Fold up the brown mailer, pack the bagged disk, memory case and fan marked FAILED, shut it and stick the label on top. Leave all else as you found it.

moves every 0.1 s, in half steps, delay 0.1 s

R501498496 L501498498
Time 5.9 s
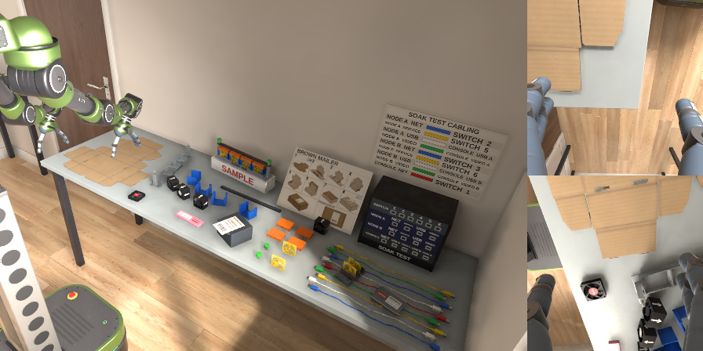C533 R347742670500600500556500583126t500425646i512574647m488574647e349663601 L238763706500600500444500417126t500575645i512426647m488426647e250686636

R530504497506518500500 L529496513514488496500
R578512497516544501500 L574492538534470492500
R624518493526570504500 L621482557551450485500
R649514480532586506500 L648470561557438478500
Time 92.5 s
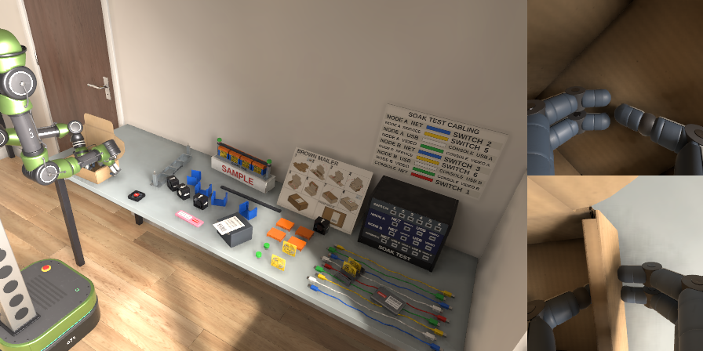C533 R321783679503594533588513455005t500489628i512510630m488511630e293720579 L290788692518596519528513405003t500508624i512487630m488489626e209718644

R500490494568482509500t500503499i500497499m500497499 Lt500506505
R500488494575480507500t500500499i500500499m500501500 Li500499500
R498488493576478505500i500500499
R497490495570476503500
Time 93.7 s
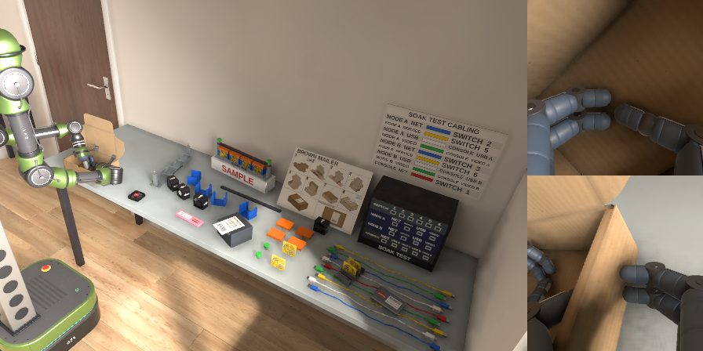C533 R321781680488556582593535489012t500484629i512513630m488514629e291720575 L290788692518596519529513405003t500508624i512487630m488489626e210718644

Rt500511494
hold
Rt500508496i500494498m500495498
R497514495t500503498i500498499m500498499
R497512495t500499500i500501500m500501500
R497510497t500498500i500502500m500502500
R499508497t500497500i500504500m500504500
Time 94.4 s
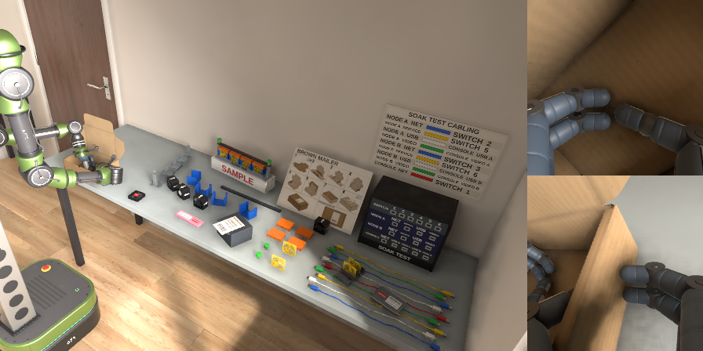C533 R321781680488556582593535490013t500483629i512513630m488514629e291720575 L290788692518596519529513405004t500509624i512487630m488489626e210718644

R499506496t500496500i500505500m500505500
R499502496t500495500i500506501m500505501 L493518496
R497486495t500496500i500505501m500504501 L493510496t500507505i500499500m500497504
R497468497503498497500t500497500 L493498496t500508505i500498500m500495504
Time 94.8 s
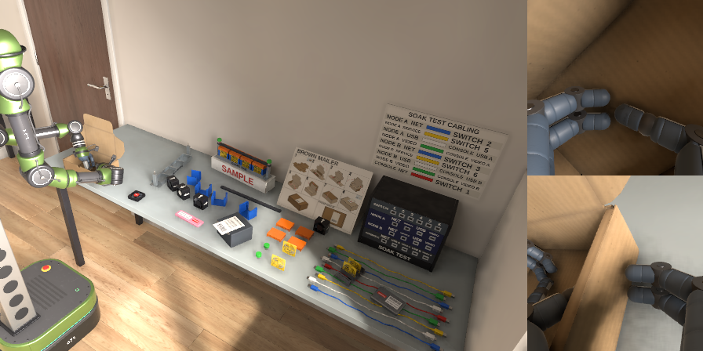C533 R321781680487556582593536491024t500478629i512518630m488519630e291720576 L290788692518596519529513405004t500509624i512487630m488489626e209718644

R496452499493502496500 L493466496t500510505i500497500m500494504
R497442503479508493500t500501500 L495432496t500510505i500497500m500493504
R494440500467514492500 L497400497t500509504
R494438500459518489500 L496384499501498498500t500503501m500498501
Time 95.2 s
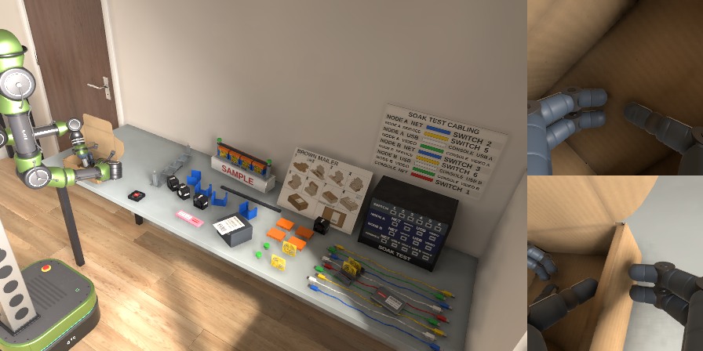C533 R320774680490562577594532486027t500477629i512521631m488521630e288720572 L289780692518597519529513405018t500519629i512483630m488483630e208719643

R496440499456520488500 L489382501499490497500t500500501
R502440494456520488500 L480386504497480495500t500499500
R520438475456516493500 L456404513494464492500
R540434454458512499500 L429422520492450487500
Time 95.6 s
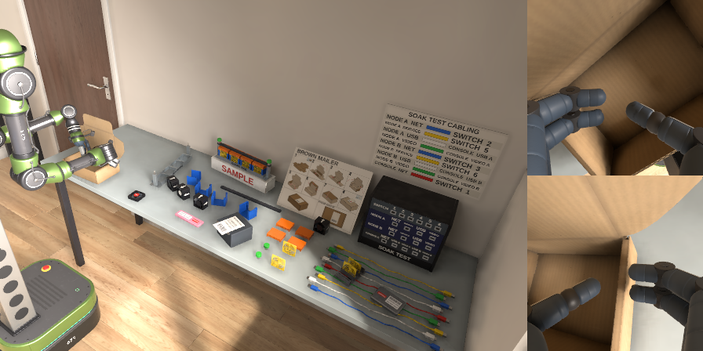C533 R321765678501579561593522470026t500477629i512521631m488521630e286719569 L287763693519596519537511408019t500519630i512483630m488482631e206719641

R556432434459508504500 L407442523488440484500
R562436429460508506500 L402454526489440482500
R547452444 L425470518492454487500
R528472465482504503500
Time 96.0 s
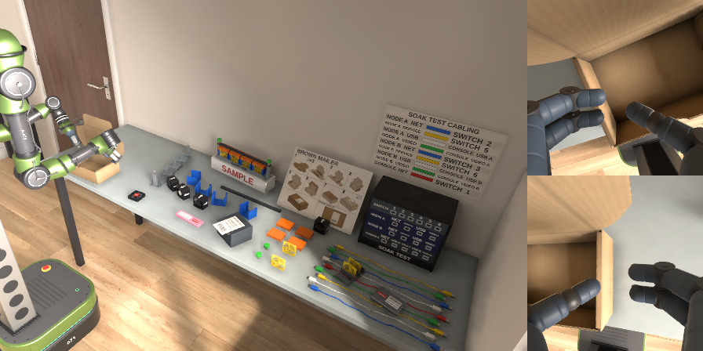C533 R329755669501590544591517462026t500477629i512521631m488521630e289720573 L273754697521596519563502423019t500519630i512483630m488482631e197720634

L482494503
hold
R501500498
hold
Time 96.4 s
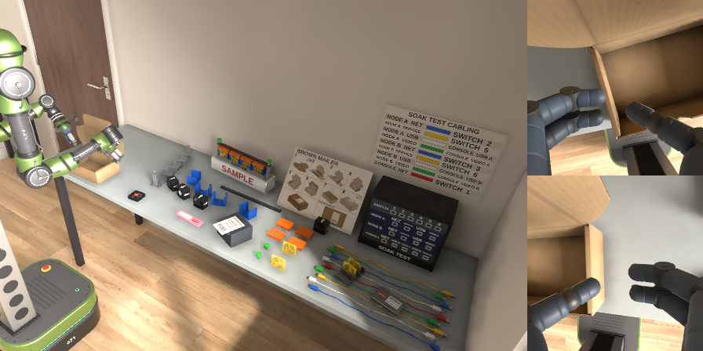C533 R331754667501591540591516461026t500477629i512521631m488521630e289720574 L271754697521596520567500426019t500519630i512483630m488482631e196720632

hold
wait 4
R499500497 Lt500502502i500498503m500498502
L497498497t500514511i500486511m500487511
Lt500535517i500465517m500466517
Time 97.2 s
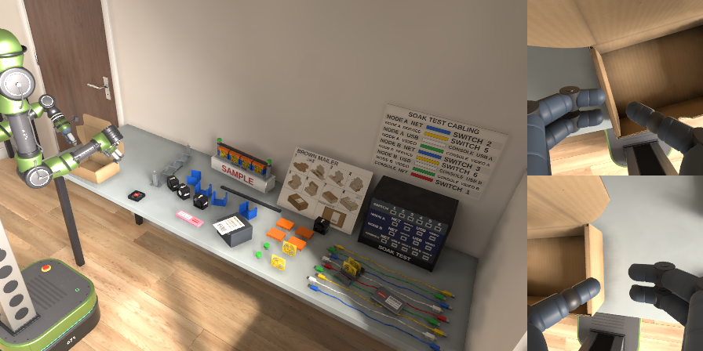C533 R331754667501591540591516461026t500477629i512521631m488521630e289720574 L271754697521596520567501426022t500520631i512482632m488481632e196720632

Lt500547514i500456514m500456514
R498500499 L498500499t500541505i500461506m500461506
Li500478500
Lt500510498i500487498m500487498
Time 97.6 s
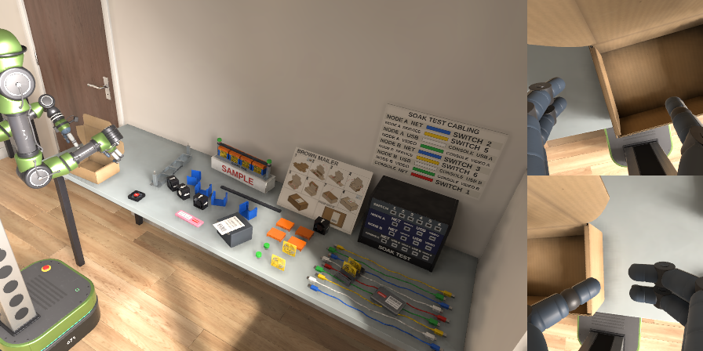C533 R331754667501591540591516461026t500477629i512521631m488521630e289720574 L271754697521596520567501426122t500572647i512433648m488432648e196720632

Lm500494498
hold
Rt500498502i500503502m500503502
Rt500487511i500513510m500513511
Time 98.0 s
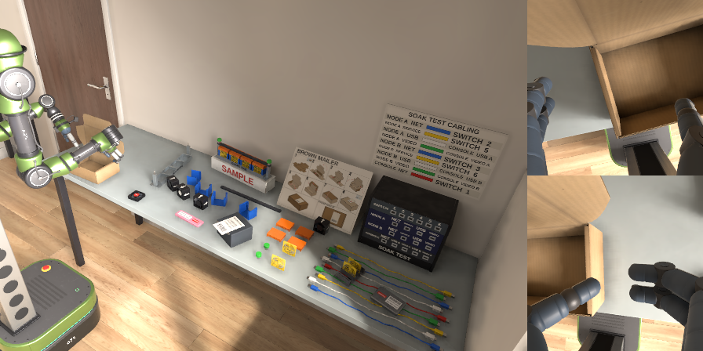C533 R331754667501591540591516461026t500477629i512521631m488521630e289720574 L271754697521596520567501426126t500575646i512427647m488427647e196720632

Rt500468517i500532517m500532517
Rt500456514i500541514m500541514
Rt500462505i500536506m500536506
hold
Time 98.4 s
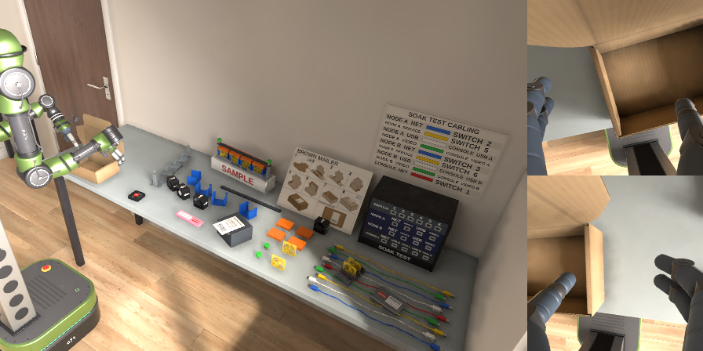C533 R331754667501591540591516461110t500435647i512562648m488562648e289720574 L271754697521596520567501426126t500575646i512427647m488426647e196720632

Rt500490498i500512498m500512498
hold
Ri500504499m500504499
R518490489499510502500 L482478511503496497500
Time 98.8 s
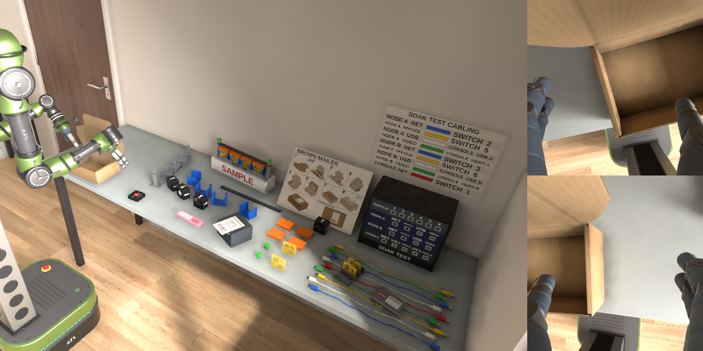C533 R331754667501591540591516461126t500425645i512573647m488573647e289720574 L271754697521596520567501426126t500575646i512427647m488426647e196720632

R552472474496530505500 L452442533506488489500
R586454460494552511500 L422408555510480480500
R605444451492564512500 L403386568513474473500
R594450454492558512500 L394378571514470469500
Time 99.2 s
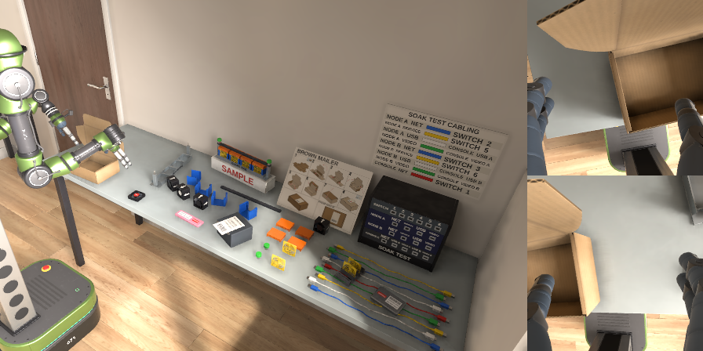C533 R339750663504592538582518446126t500424645i512574647m488574646e289720574 L264745703526594524572498430126t500575646i512427647m488426647e195720631

R562466469496540507500 L393376573517468466500
L393374573518464464500
L393376573518464462500
L393374575518464462500
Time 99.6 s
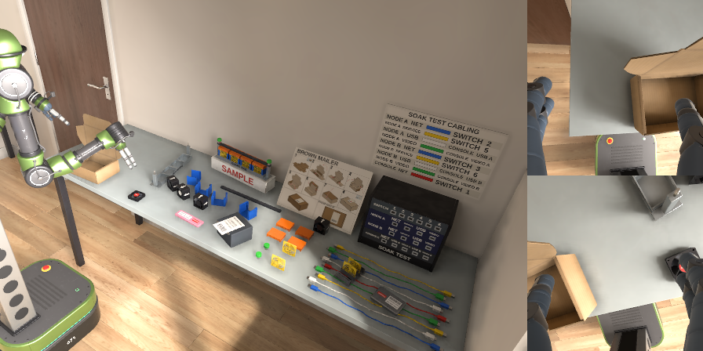C533 R349745658508593535568520429126t500424645i512574647m488574646e291720576 L246724716539584539583487445126t500575646i512427647m488426647e196720629

L393374575518464464500
L393374575517466467500
L395376574515470471500
L411396562514478477500
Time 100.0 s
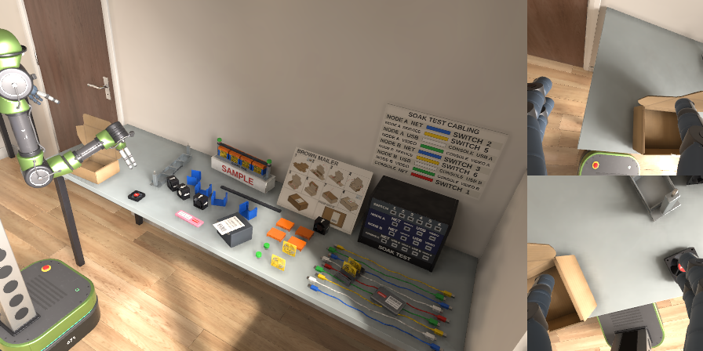C533 R349745658509593535568520429126t500424645i512574647m488574646e291720575 L230704729545572553588475459126t500575646i512427647m488426647e196720638

L441432540509486486500
hold
hold
hold
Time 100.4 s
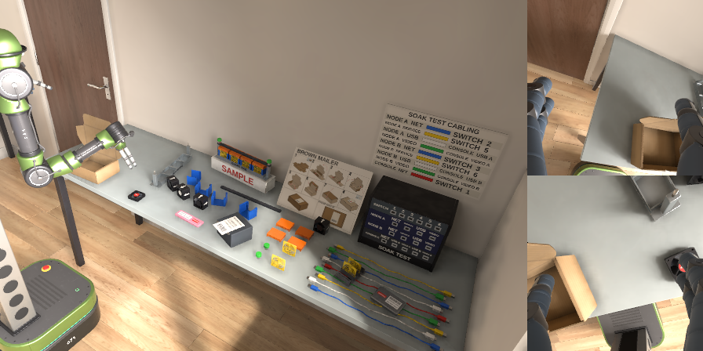C533 R349745658509593534568520429126t500424645i512574647m488574646e291720575 L222696734546567558588471463126t500575646i512427647m488426647e195719644

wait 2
L499498497
hold
B501498499
B502493498
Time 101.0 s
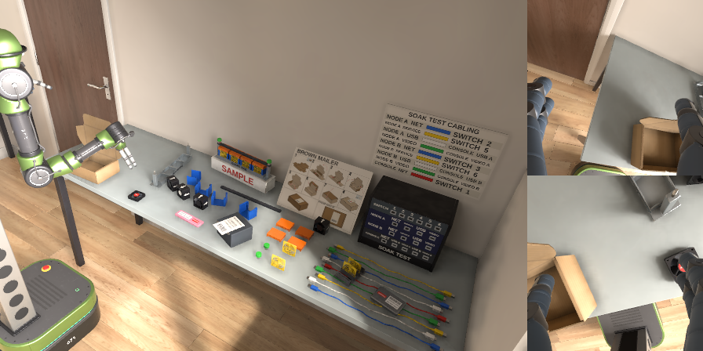C533 R349745658509593534568520429126t500424645i512574647m488574646e291720575 L222695734546567558588471463126t500575646i512427647m488426647e195719644

B504488496
B506483495
B508478493
B510473492
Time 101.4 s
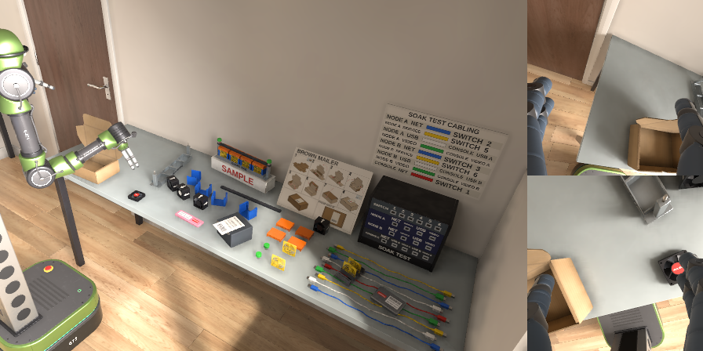C533 R355745656509593534567520428126t500424645i512574647m488574646e297720573 L229695733547567558588471462126t500575646i512427647m488426647e202719643

R503500497 B511468490
B512464489
B513459487
B515456486
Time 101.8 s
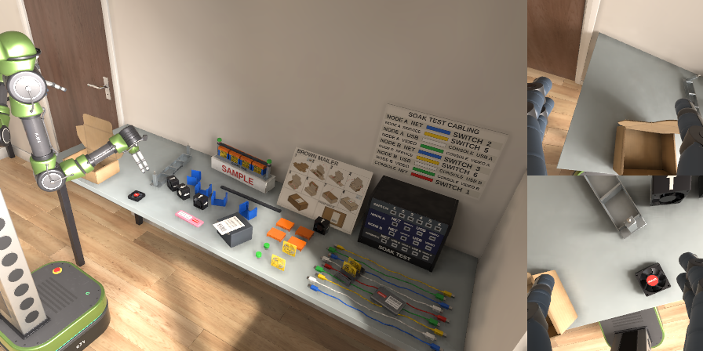C533 R369745650510594534565520427126t500424645i512574647m488574646e308720569 L245695731548567556587471460126t500575646i512427647m488426647e214719641

B517451485
B518448484
B519444482
B520441481
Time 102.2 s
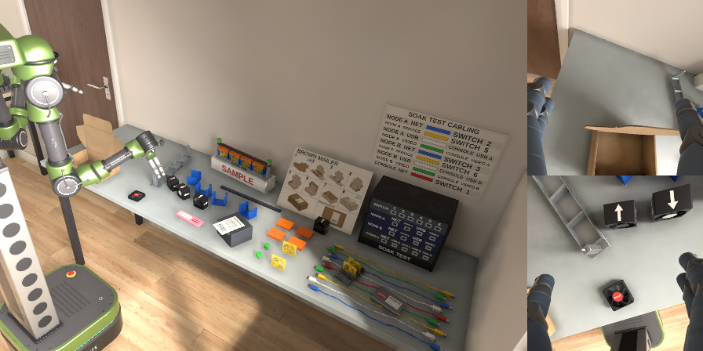C533 R395745638512593534562520424126t500424645i512574647m488574646e332720559 L275695725551567554585471456126t500575646i512427647m488426647e243719636

B521437480
B522434480
B522432479
B523430478
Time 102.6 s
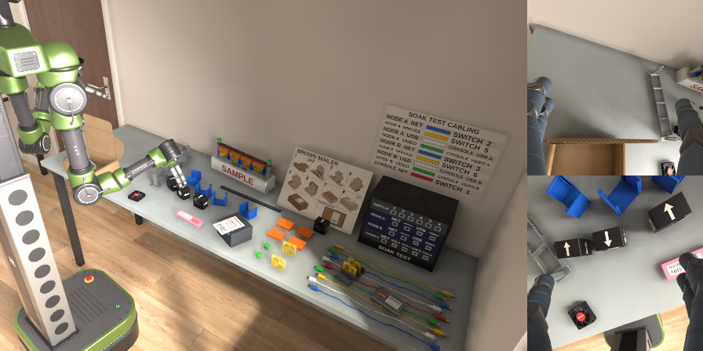C533 R424745623514593533557520420126t500424645i512574647m488574646e358720547 L309695716554567551582471451126t500575646i512427647m488426647e273719629

B524429477
B525427477
B524426477
B524425477
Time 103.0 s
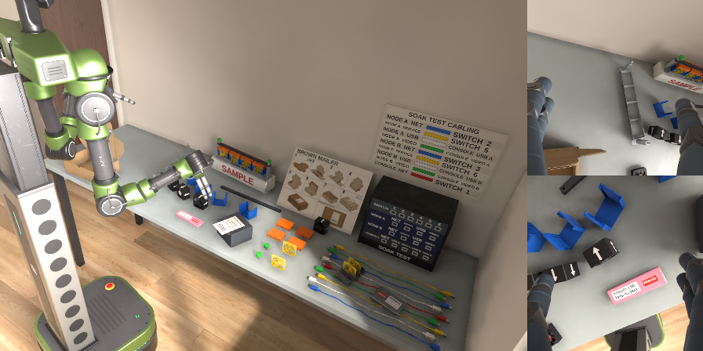C533 R452745605515593532553520417126t500424645i512574647m488574646e379720536 L343695705557567548579471447126t500575646i512427647m488426647e298719622

B525425476
B526424476
B525425476
B524425477
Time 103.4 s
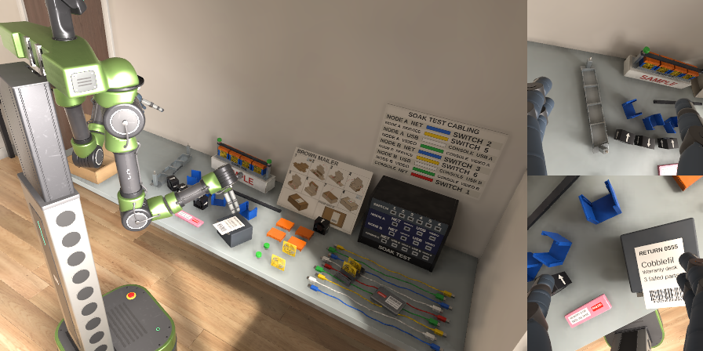C533 R484745583517593531547520414126t500424645i512574647m488574646e406720518 L382695689560567544576471441126t500575646i512427647m488426647e331719610

B524427477
B524428478
B524430478
B523431479
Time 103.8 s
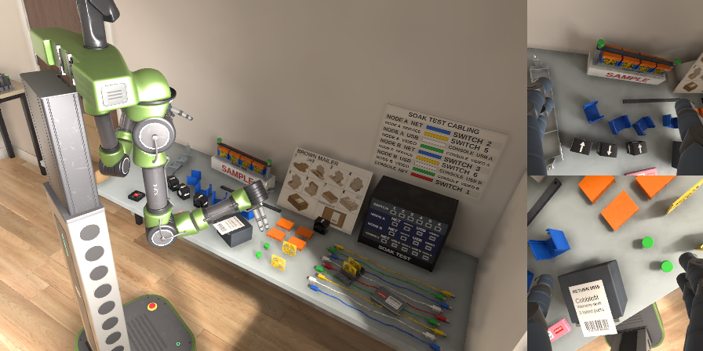C533 R515745559519593530541520411126t500424645i512574647m488574646e432720500 L420695672562567540572471437126t500575646i512427647m488426647e364719596

B522433479
B521436480
B520439481
B520443482
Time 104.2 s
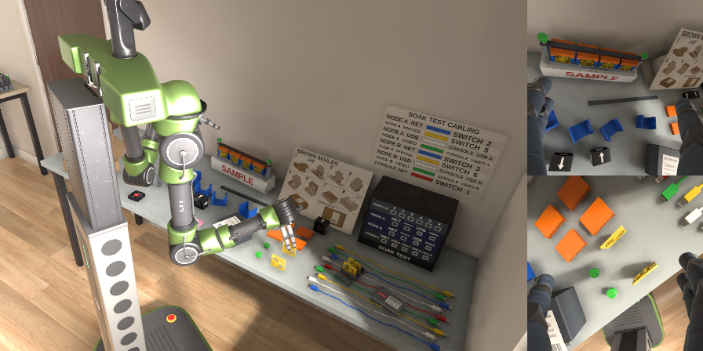C533 R544745532521593529535520408126t500424645i512574647m488574646e460720477 L456695651565567536567471432126t500575646i512427647m488426647e398719577

B518446483
B517450484
B516453485
B515458487
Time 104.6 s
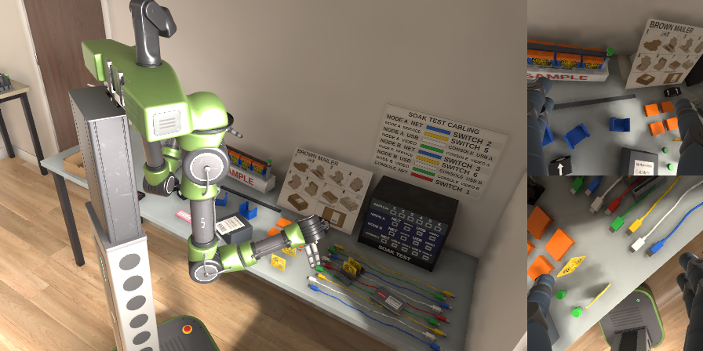C533 R561745514522593528531520407126t500424645i512574647m488574646e472720465 L479695637566567533564471429126t500575646i512427647m488426647e415719568

B513462488
B511467490
B510471491
B508476492
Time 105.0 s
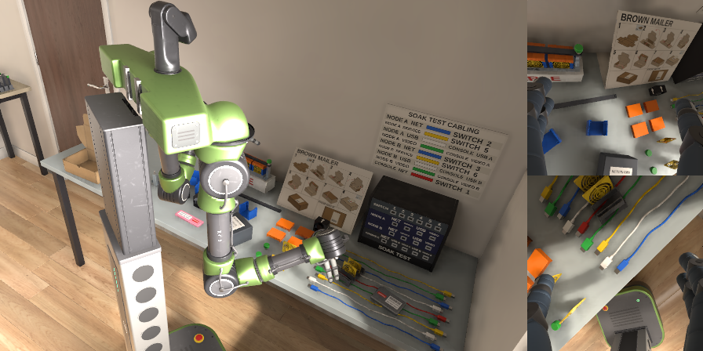C533 R575745499523593527528520406126t500424645i512574647m488574646e485720453 L497695625567567531562471427126t500575646i512427647m488426647e431719558

B507481494
B505486496
B503491497
B501496498
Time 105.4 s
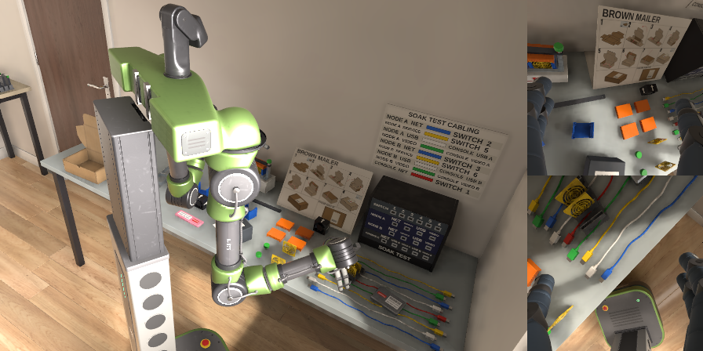C533 R582745491524593526526520406126t500424645i512574647m488574646e491720446 L506695618568567530561471426126t500575646i512427647m488426647e439719552

hold
hold
hold
hold
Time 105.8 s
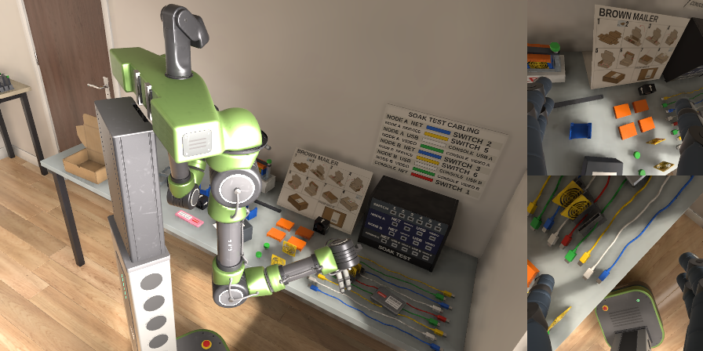C533 R582745490524593526526520405126t500424645i512574647m488574646e491720446 L507695618568567529560471426126t500575646i512427647m488426647e440719552

hold
hold
hold
hold
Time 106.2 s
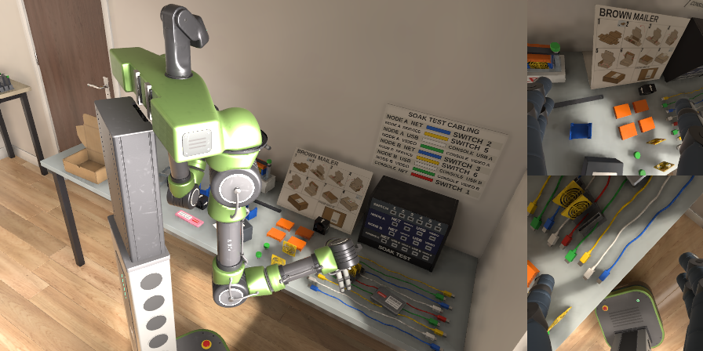C533 R582745490524593526526520405126t500424645i512574647m488574646e492720446 L507695617568567529560471426126t500575646i512427647m488426647e440719552

R542510505496520505500t500504500i500496500m500496500
R589522509494542511500t500512500i500488500m500488500
R630532514490564518500t500512500i500488500m500488500
R644534516490576520500t500511500i500490500m500489500
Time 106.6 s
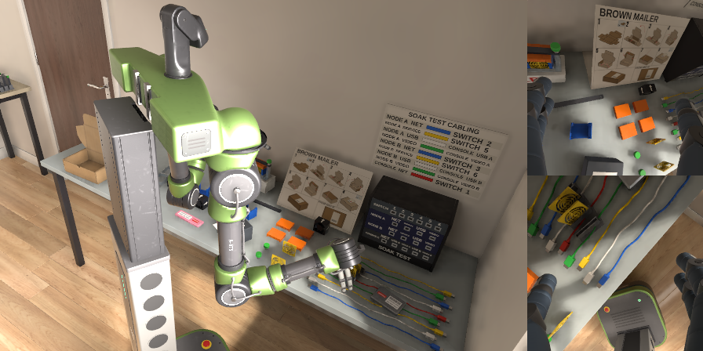C533 R590747491524595522514519403116t500432646i512566647m488566647e499719447 L507695617568567529560471426126t500575646i512427647m488426647e440719552

R642534515487584521500t500508502i500495501m500494501
R639532517487586521500t500502500i500498500m500498500
R639530517487588521500t500508501i500494501m500494501
R641530517488584519500t500519500i500485501m500485501
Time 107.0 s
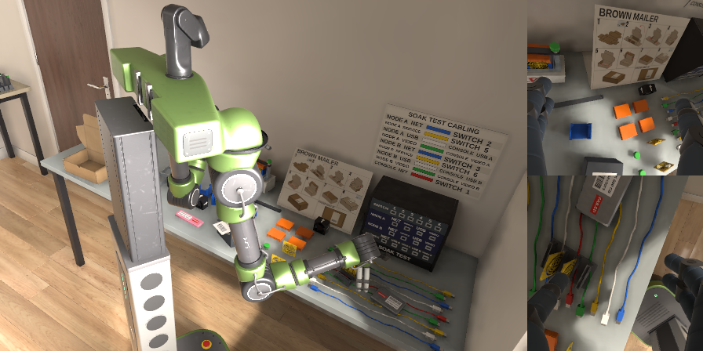C533 R612753493517598506470511405101t500441646i512559647m488558647e517716452 L507695618568567529560471426126t500575646i512427647m488426647e440719552

R636530515489576515500t500502500i500499500m500498500
R622528513492562512500t500493499i500504499m500505499
R586518508494540506500
R547508504497522503500m500505499
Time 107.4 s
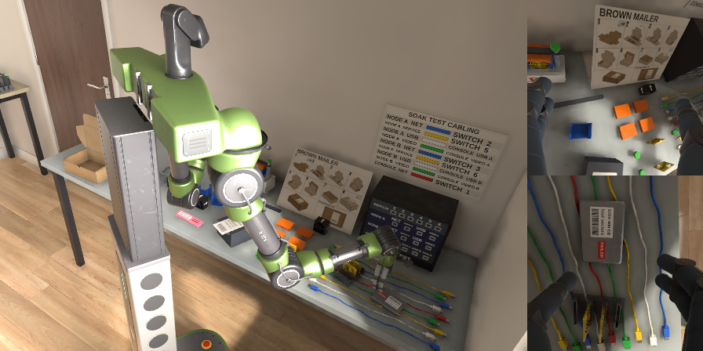C533 R632758495507600495435501424094t500444646i512555647m488555647e536708459 L507695618568567529560471426126t500575646i512427647m488426647e440719552

hold
hold
hold
hold
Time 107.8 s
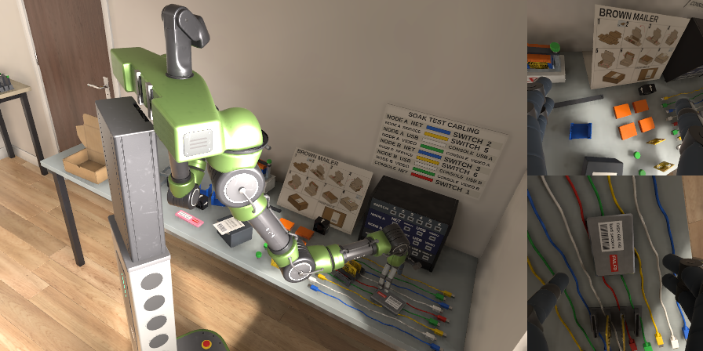C533 R636759495506600494430500428100t500441646i512557647m488558647e538706460 L507695617568567529560471426126t500575646i512427647m488426647e439719551

hold
hold
hold
R499498497
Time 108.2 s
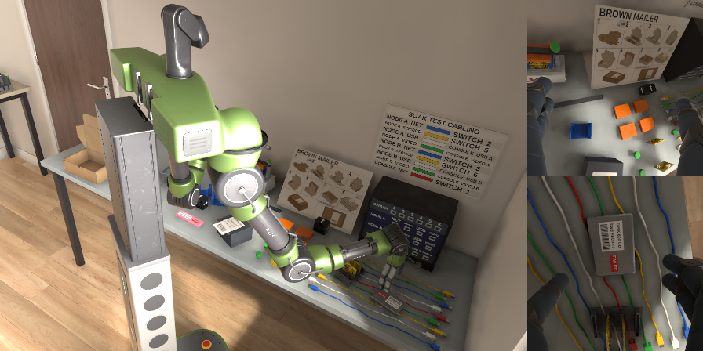C533 R636759495506600494430500428100t500441646i512557647m488558647e538706460 L507695618568567529560471426126t500575646i512427647m488426647e439719552

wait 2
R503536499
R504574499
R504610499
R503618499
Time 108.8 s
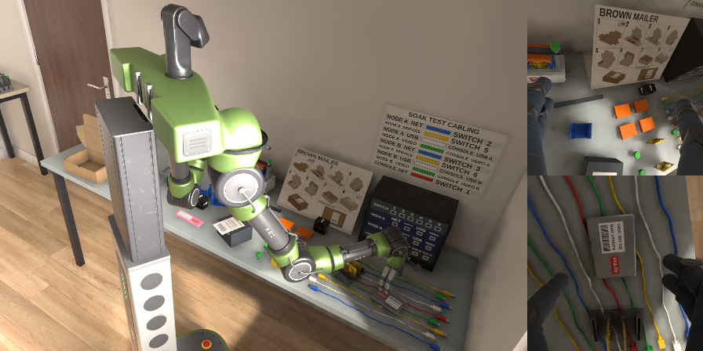C533 R637763495506600494430500428100t500441646i512557647m488558647e538706460 L507695617568567529560471426126t500575646i512427647m488426647e439719552

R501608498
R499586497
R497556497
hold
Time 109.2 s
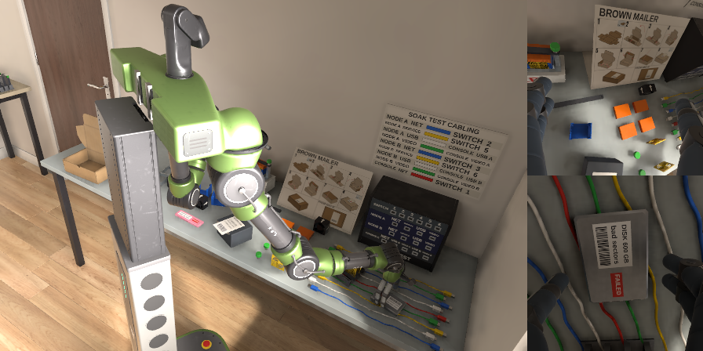C533 R637780495506600494430499428100t500441646i512557647m488558647e541704461 L507695617568567529560471426126t500575646i512427647m488426647e439719552

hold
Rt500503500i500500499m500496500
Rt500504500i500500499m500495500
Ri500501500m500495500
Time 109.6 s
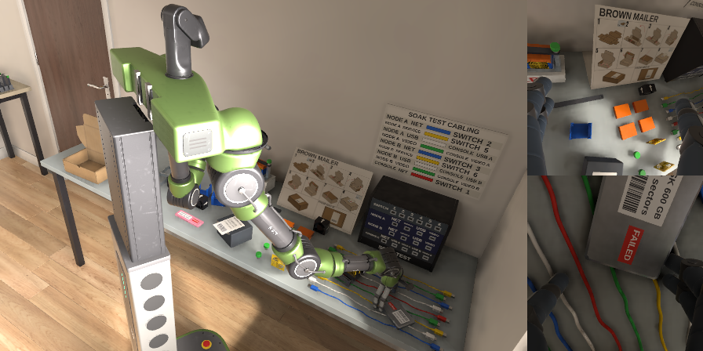C533 R637784495506600494430500428099t500442646i512559646m488557646e542704461 L507695617568567529560471426126t500575646i512427647m488426647e439719551

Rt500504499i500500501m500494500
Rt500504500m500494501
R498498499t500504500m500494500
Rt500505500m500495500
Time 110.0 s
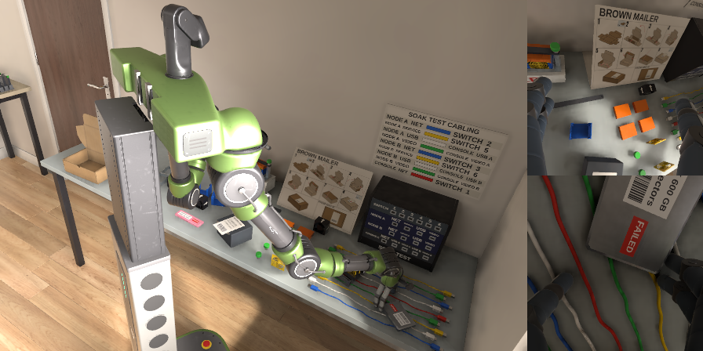C533 R637784495506600494430500428091t500447645i512559647m488552647e542704461 L507695617568567529560471426126t500575646i512427647m488426647e439719552

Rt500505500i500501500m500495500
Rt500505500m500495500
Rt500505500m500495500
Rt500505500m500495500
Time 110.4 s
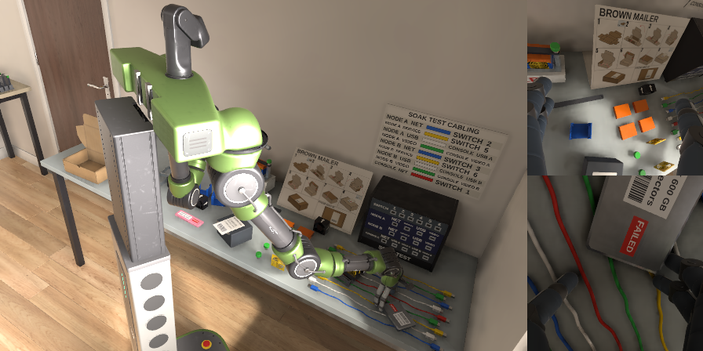C533 R637784495506600494430500428084t500452646i512559647m488547646e542704461 L507695617568567529560471426126t500575646i512427647m488426647e439719552

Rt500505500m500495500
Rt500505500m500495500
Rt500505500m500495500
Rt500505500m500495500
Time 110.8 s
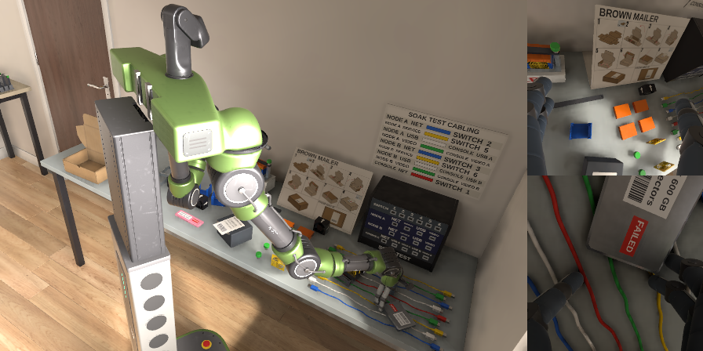C533 R637784495506600494430500428075t500458646i512559647m488542646e542704461 L507695617568567529560471426126t500575646i512427647m488426647e439719552

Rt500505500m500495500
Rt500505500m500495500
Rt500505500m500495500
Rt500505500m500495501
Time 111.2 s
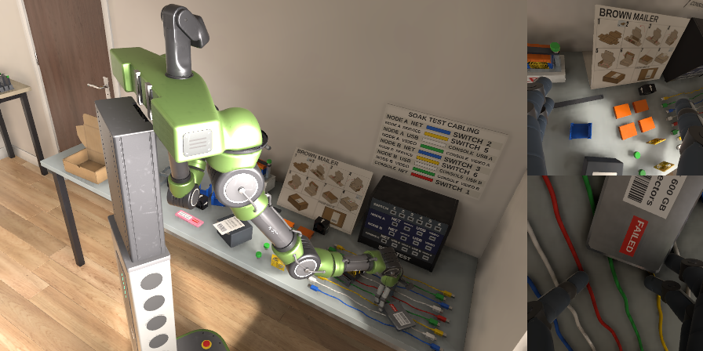C533 R637784495506600494430500428067t500464646i512559647m488537646e542704461 L507695617568567529560471426126t500575646i512427647m488426647e439719552

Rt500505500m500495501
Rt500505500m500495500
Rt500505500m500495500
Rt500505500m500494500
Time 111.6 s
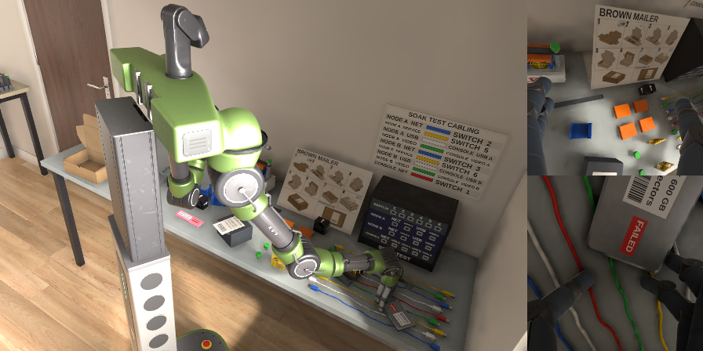C533 R637784495506600494430500428060t500469646i512559647m488534647e542704461 L507695617568567529560471426126t500575646i512427647m488426647e439719552

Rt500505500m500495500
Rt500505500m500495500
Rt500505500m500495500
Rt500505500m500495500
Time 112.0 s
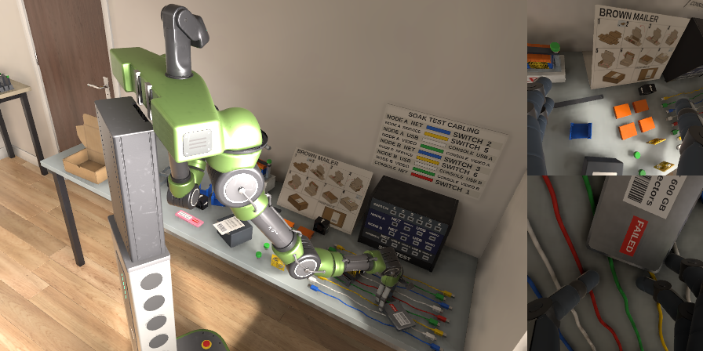C533 R637784495506600494430500428052t500475646i512559647m488529647e542704461 L507695617568567529560471426126t500575646i512427647m488426647e439719552

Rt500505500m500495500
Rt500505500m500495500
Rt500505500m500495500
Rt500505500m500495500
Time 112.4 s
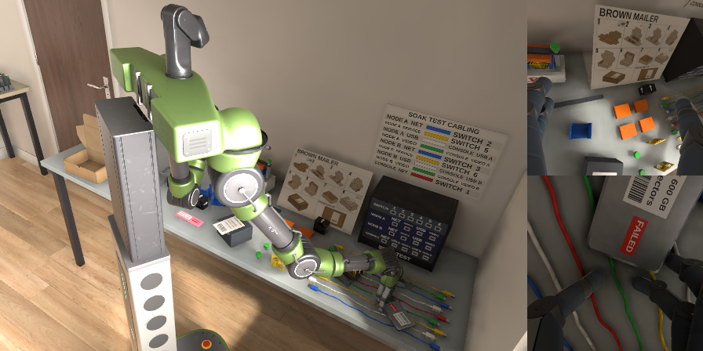C533 R637784495506600494430500428044t500481646i512559647m488524647e542704461 L507695617568567529560471426126t500575646i512427647m488426647e440719552

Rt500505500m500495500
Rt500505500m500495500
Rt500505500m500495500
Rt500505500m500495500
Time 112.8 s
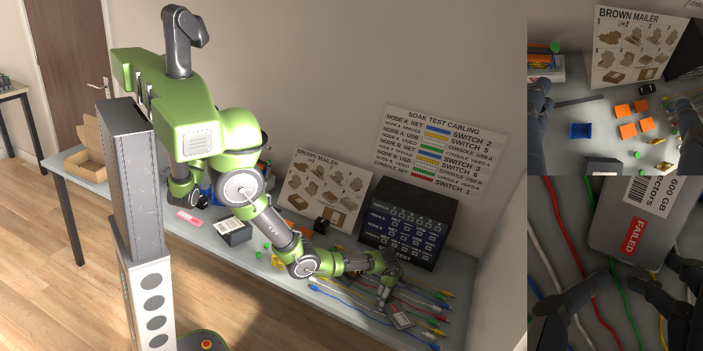C533 R637784495506600494430500428034t500488646i512559647m488519647e542704461 L507695617568567529560471426126t500575646i512427647m488426647e440719552

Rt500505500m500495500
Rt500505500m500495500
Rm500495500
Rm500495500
